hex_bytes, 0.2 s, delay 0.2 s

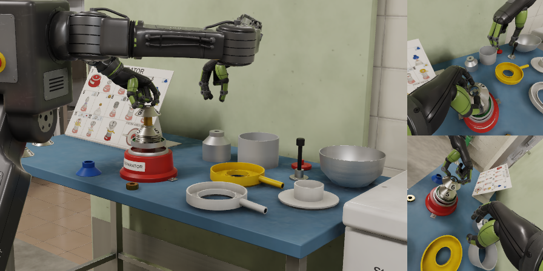R 35 286 1773, 0 100 -1, -69 0 72, 38, tips 15 20 124, 24 74 125, 6 73 125, -10 40 66, -21 39 59. L -155 326 1779, 37 88 -30, -63 1 -77, 17, tips 17 -24 106, 17 -69 108, 7 -44 65, -10 -43 57, -21 -42 52. Base. Camera 524, 0 22 98, 100 -1 0

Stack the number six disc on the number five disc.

80080080080080080099B8008008008008008008008008008008008008008008007B780188D800800800F89800800800800800800800800800800800800800800800800800800
